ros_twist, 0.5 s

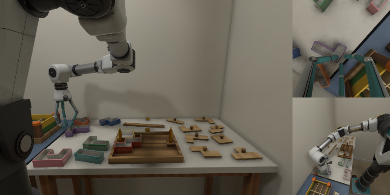R 513 56 50, 0 0 -100, -1 100 0, 25, tips 0 -18 200, 16 10 199, -17 10 199. Base. Camera -281 -266 382, 96 -15 -24, -16 -99 -1

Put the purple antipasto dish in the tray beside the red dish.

twist: {linear: {x: 0.000, y: 0.000, z: -0.027}, angular: {x: 0.00, y: 0.00, z: 0.00}}
gripper: {position: 0.007}
thumb: {thumb_x: 0.000, thumb_y: 0.016, thumb_z: 0.000}
index: {index_x: -0.012, index_y: -0.005, index_z: 0.000}
middle: {middle_x: 0.012, middle_y: -0.007, middle_z: 0.000}
cmd_vel: {linear: {x: 0.000, y: 0.000}, angular: {z: 0.000}}
